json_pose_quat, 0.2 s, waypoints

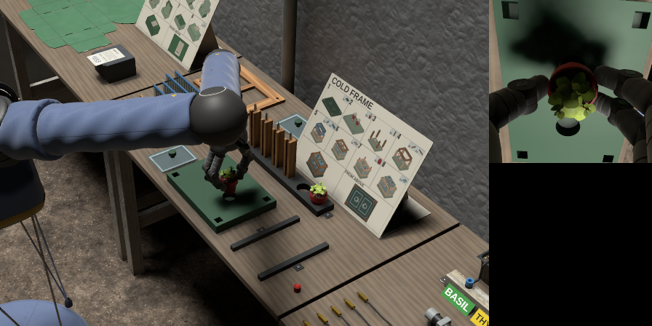R 637 -326 875, 0 -1 -100, -100 -1 0, 42, tips 0 -32 176, 15 33 178, -15 31 178. Base. Camera -245 -1785 2237, 43 67 -61, 84 -54 -1
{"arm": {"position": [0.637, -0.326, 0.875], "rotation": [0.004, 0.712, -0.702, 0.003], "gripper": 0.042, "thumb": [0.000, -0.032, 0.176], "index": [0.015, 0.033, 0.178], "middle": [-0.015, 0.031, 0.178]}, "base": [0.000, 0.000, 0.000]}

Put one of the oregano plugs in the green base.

{"arm": {"position": [0.637, -0.325, 0.873], "rotation": [0.004, 0.712, -0.702, 0.001], "gripper": 0.027, "thumb": [0.000, -0.024, 0.174], "index": [0.015, 0.027, 0.177], "middle": [-0.015, 0.027, 0.176]}}
